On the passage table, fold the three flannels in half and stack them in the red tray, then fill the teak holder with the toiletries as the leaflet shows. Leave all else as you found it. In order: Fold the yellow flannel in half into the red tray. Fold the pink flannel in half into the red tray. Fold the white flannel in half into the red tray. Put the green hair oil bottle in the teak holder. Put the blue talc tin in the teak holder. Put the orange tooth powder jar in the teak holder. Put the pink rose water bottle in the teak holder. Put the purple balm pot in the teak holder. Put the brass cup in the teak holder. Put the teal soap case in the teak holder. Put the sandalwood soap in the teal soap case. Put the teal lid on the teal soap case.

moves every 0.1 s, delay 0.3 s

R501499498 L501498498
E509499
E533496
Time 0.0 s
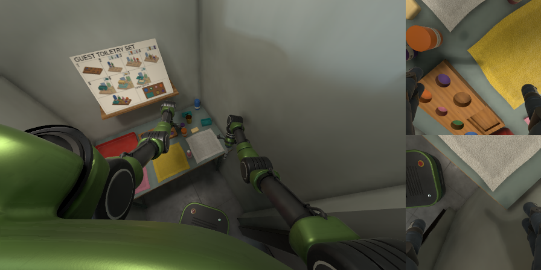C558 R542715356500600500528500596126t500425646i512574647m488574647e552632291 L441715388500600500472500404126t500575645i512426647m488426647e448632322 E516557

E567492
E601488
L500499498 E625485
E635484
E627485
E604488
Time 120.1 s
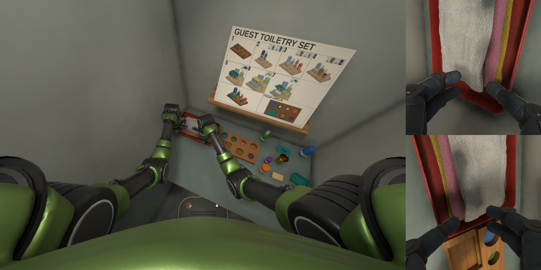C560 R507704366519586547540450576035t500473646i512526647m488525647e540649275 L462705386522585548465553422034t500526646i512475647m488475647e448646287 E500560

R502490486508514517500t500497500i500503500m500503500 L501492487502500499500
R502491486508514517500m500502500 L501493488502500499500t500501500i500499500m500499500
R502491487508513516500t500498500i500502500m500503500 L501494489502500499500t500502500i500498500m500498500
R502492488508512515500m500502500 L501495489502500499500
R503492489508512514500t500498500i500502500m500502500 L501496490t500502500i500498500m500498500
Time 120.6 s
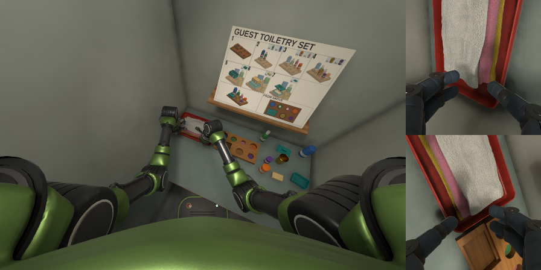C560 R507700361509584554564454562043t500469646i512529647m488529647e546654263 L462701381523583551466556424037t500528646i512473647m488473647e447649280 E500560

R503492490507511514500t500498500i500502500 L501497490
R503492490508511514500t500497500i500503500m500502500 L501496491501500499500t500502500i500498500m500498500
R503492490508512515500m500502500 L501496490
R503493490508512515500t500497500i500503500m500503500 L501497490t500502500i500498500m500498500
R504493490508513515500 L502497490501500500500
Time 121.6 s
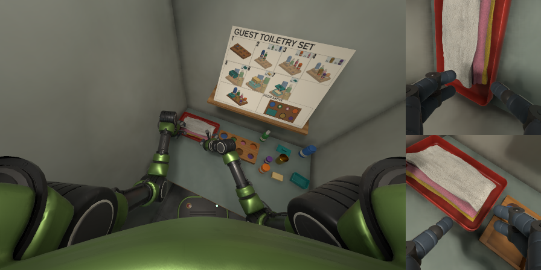C560 R509693352497571571595480524055t500463645i512535647m488535647e557656237 L463698373524581554467559427047t500533646i512469647m488469647e447652271 E500560

R502496493505508510500t500498500i500502500 L501499495
R502496495504506507500t500497500i500502500m500503500 L501499495501500499500t500502500i500498500m500498500
R501498495503505505500i500502500m500502500
R501498497502503503500
hold
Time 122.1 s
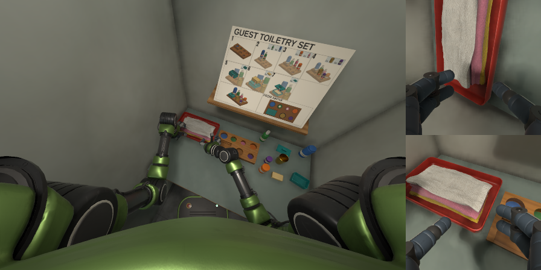C560 R511691350496564577600496508060t500461645i512538647m488538647e561654228 L463697371524580554467560427051t500535646i512467647m488467647e447653268 E500560

R500499499501500501500 L500499499
hold
hold
hold
L499499499
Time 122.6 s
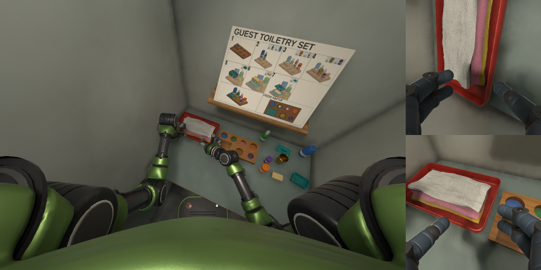C560 R511690349496562579600500505063t500459645i512540647m488540647e562654225 L463697370525580555467561427053t500536646i512466647m488466647e446653267 E500560

L498499498 B500500499
L496499498500499500500 B500500497
L494500497 B501500495
L492500496500498500500 B501500493
L490500495 B501499491
L488499495500498500500 B501499490
L486499494500497500500 B501499489
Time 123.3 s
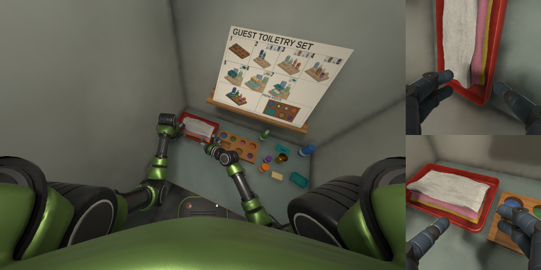C560 R511690349496561579600500505063t500459645i512540647m488540647e562654225 L462697370524580555468561427053t500536646i512466647m488466647e446653267 E500560

L485499493500497501500 B501500487
L483499492500496501500 B501499485
L481499491500496500500 B501499484
L479500491500496500500 B501499483
L478500490500496500500 B502499482
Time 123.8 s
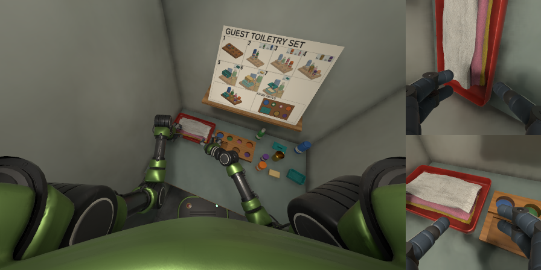C560 R511690349496562579600500505063t500459645i512540647m488540647e562654226 L456697368522580556471560426053t500536646i512466647m488466647e445654264 E500560

L476499489500495500500 B502499481
L475499488500495500500 B502499480
L474499487500495500500 B502499478
L474500486500495500500 B502499477
L473500485500494500500 B502499476
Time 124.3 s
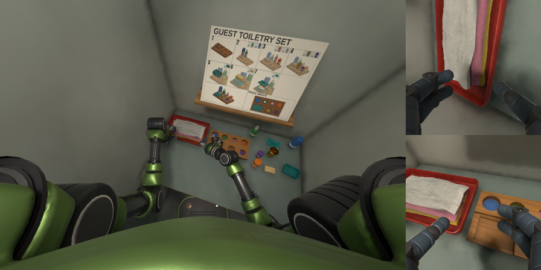C560 R511690349496562579600500505063t500459645i512540647m488540647e562654226 L446697364519580557476560424053t500536646i512466647m488466647e443655260 E500560

L472500484500494500500 B502499476
L472499483500494501500 B502499476
L472499482500494501500 B502499475
L472499481500494501500 B503499474
L471499481500493500500 B503498474
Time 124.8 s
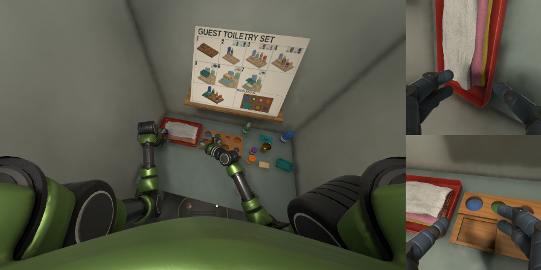C560 R511690349496562579600500505063t500459645i512540647m488540647e562654226 L435697358514580559482560422053t500536646i512466647m488466647e442655255 E500560

L471500480500493500500 B502498475
L472500480500493500500 B502499475
L473499479500494500500 B502499474
L473499478500494500500 B502499474
L474499479500494500500 B502499475
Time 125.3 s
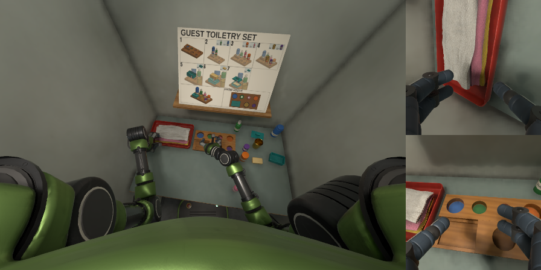C560 R511690349496562579600500505063t500459645i512540647m488540647e562654226 L422697350508580560490560421053t500536646i512466647m488466647e443656249 E500560

L475499478500494501500 B503499475
L476500478500494501500 B503498476
L476500479500494501500 B502498477
L478499479500494500500 B502499478
L479499479500495500500 B502499478
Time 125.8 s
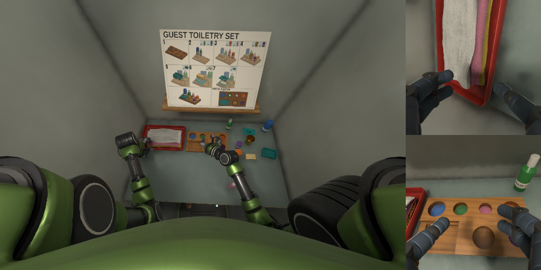C560 R511690349496562579600500505063t500459645i512540647m488540647e562654226 L410697341503580560497560420053t500536646i512466647m488466647e444656244 E500560

L480499479500495500500 B502499479
L481500481500495500500 B501499480
L483500481500495500500 B501499481
L484500482500495500500 B502499482
L486499483500496501500 B502499484
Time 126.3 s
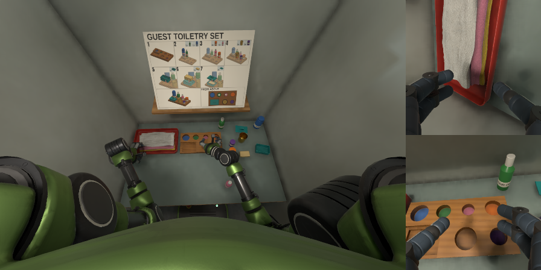C560 R511690349496562579600500505063t500459645i512540647m488540647e562654226 L400697333498580560503560420053t500536646i512466647m488466647e446656241 E500560

L487499485500496501500 B501500485
L488499486500497500500 B501500487
L490499487500497500500 B501500488
L491499488500497500500 B501499490
L493500490 B501499491
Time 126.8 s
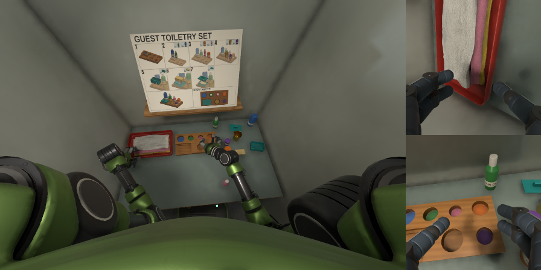C560 R511690349496562579600500505063t500459645i512540647m488540647e562654226 L393697325494580560508560421053t500536646i512466647m488466647e448656239 E500560

L494499491500498500500 B501499493
L496499494 B501500495
L497499496500499500500 B500500497
L498500497
hold
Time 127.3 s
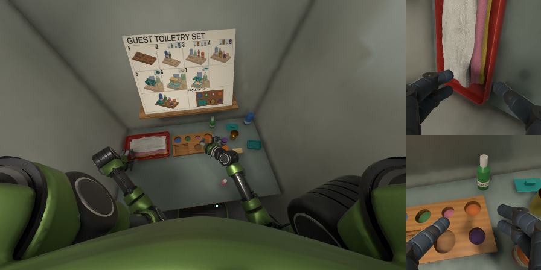C560 R511690349496562579600500505063t500459645i512540647m488540647e562654226 L390697322492580560511560421053t500536646i512466647m488466647e450656239 E500560

hold
hold
hold
R502501505
R504502511
R507504522
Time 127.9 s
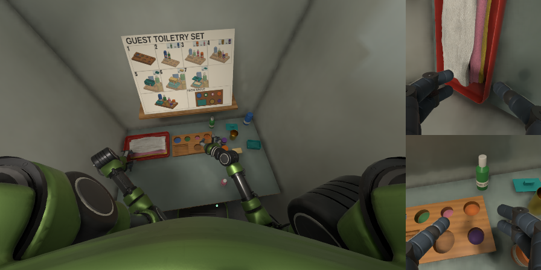C560 R511690349496562579600500505063t500459645i512540647m488540647e562654226 L389697321491580560511560421053t500536646i512466647m488466647e450656239 E500560

R509506530
R511508538
R512509541
R511510541
R509510538
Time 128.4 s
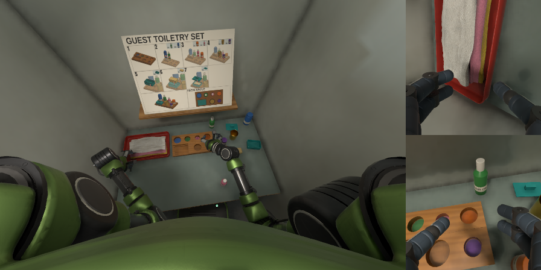C560 R513692357496561579600500505063t500459645i512540647m488540647e559655231 L389697321491580560511560421053t500536646i512466647m488466647e450656239 E500560

R506510533
R505510529
R503511526
R502512525
R501512524
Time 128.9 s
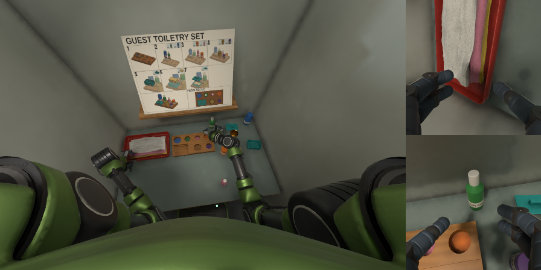C560 R517697374496562579600500505063t500459645i512540647m488540647e554656245 L389697320491580560511560421053t500536646i512466647m488466647e450656239 E500560

R501511521t500501500i500499500m500499500
R501509516
R501506510
R501503505
hold
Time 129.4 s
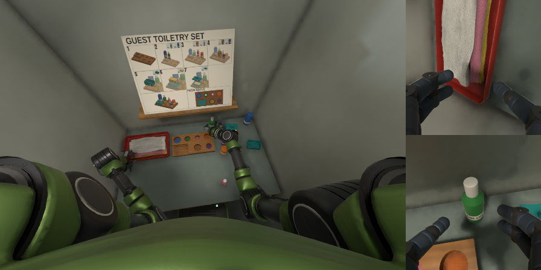C560 R518702385496561579600500505063t500459645i512540647m488540647e552655257 L389697320491580560511560421053t500536646i512466647m488466647e450656238 E500560

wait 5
R501499499
hold
hold
R501501501t500501500i500499500m500499500
R500502503
R500504506t500504500i500497500m500497500
R500506508t500502500i500498500m500498500
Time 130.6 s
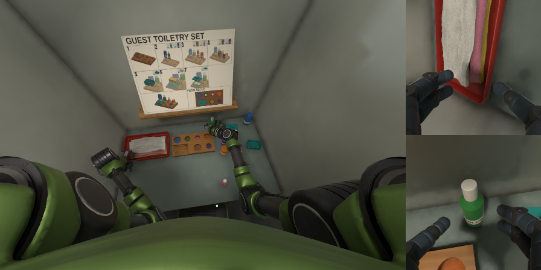C560 R518703387496562579600500505062t500460645i512539647m488539647e552655260 L389697320491580560511560421053t500536646i512466647m488466647e450656239 E500560

R500508510t500504500i500496500m500497500
R499509511t500501500i500499500m500499500
R499509512
R499509513i500499500m500499500
R500509512
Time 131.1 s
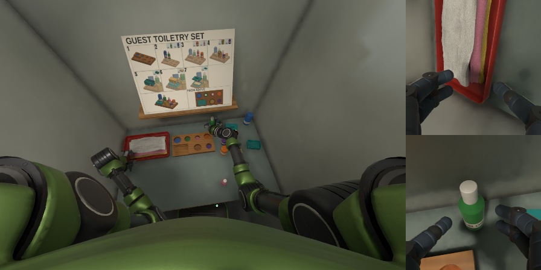C560 R518705389496561579600500505057t500462646i512537647m488537647e552654263 L389697320491580560511560421053t500536646i512466647m488466647e450656239 E500560

R500508511t500501500
R500506507m500499500
R500504505m500499500
R500502502
hold
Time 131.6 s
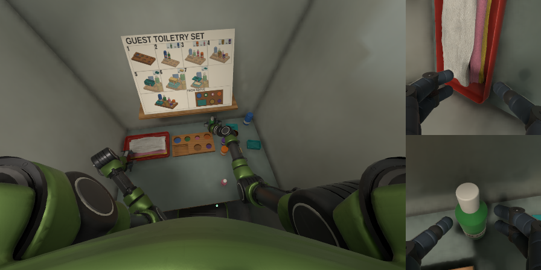C560 R518710395496561579600500505055t500464646i512535647m488536647e551652270 L389697320491580560511560421053t500536646i512466647m488466647e450656238 E500560

hold
hold
Rt500505500i500495500m500495500
hold
Rt500505500i500494500m500495500
Rt500505500i500494500m500494500
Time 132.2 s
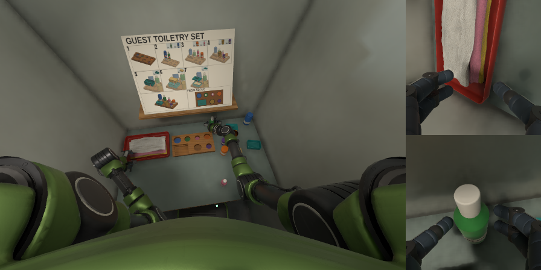C560 R518711397496562579600500505053t500464646i512535647m488535647e550652272 L389697320491580560511560421053t500536646i512466647m488466647e450656238 E500560

Rt500505500i500494500m500494500
Rt500505500i500494500m500494500
Rt500501500i500498500m500494500
Rt500504499i500497499m500497499
Rt500509497i500493498m500494498
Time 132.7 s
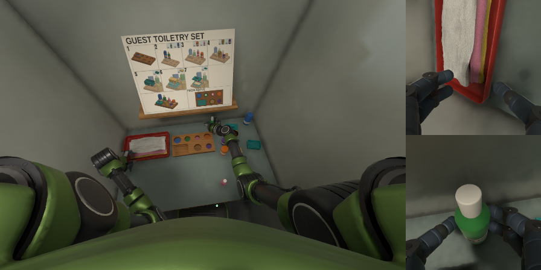C560 R517711397496562579600500505038t500472646i512527647m488527647e550652272 L389697320492580560511560421053t500536646i512466647m488466647e450656238 E500560

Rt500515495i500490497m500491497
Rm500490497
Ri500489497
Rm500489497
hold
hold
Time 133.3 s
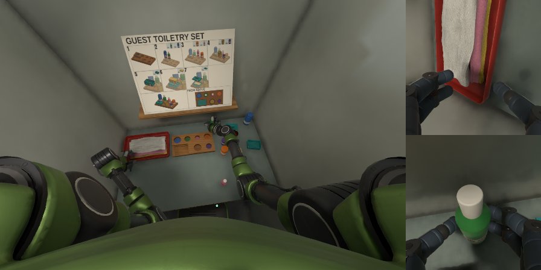C560 R517711397496562579600500505034t500474645i512526647m488525647e550652272 L389697320491580560511560421053t500536646i512466647m488466647e450656238 E500560

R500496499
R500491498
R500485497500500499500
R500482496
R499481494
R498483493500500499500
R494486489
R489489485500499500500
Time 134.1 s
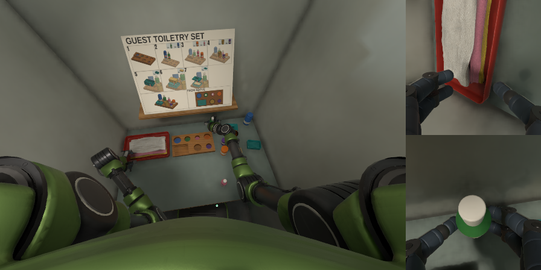C560 R517707396497562579600499505034t500474645i512525647m488525647e550652270 L389697320491580560511560421053t500536646i512466647m488466647e450656238 E500560

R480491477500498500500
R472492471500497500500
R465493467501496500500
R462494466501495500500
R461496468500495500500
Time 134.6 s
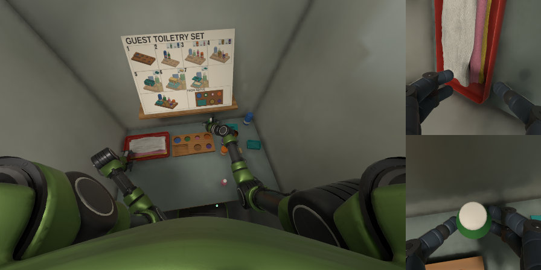C560 R512702390496562578600499506034t500474644i512525647m488525647e550654265 L389697320491580560511560421053t500536646i512466647m488466647e450656238 E500560

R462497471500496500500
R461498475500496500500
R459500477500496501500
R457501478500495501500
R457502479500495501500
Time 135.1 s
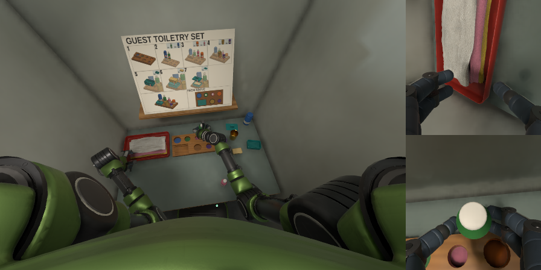C560 R496700377491562578599498512034t500474644i512525647m488525647e550655256 L389697320491580560511560421053t500536646i512466647m488466647e450656239 E500560

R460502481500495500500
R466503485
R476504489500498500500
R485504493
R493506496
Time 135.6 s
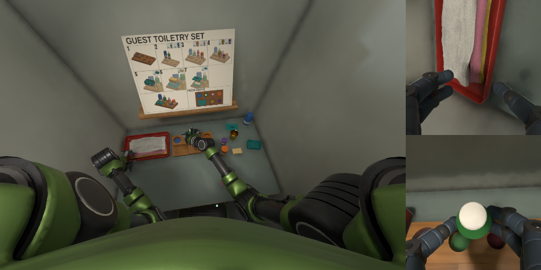C560 R478701369486562577598498519034t500474644i512525647m488525647e548655256 L389697320491580560511560421053t500536646i512466647m488466647e450656239 E500560

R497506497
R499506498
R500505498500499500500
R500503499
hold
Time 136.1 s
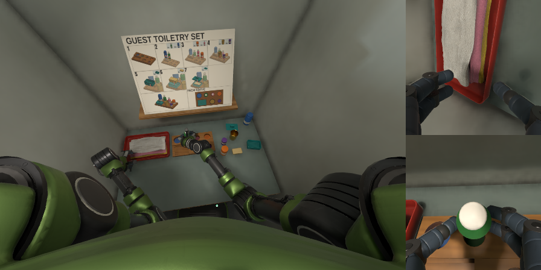C560 R472704366485562577598498520034t500474644i512525647m488525647e546655257 L389697320492580560511560421053t500536646i512466647m488466647e450656239 E500560

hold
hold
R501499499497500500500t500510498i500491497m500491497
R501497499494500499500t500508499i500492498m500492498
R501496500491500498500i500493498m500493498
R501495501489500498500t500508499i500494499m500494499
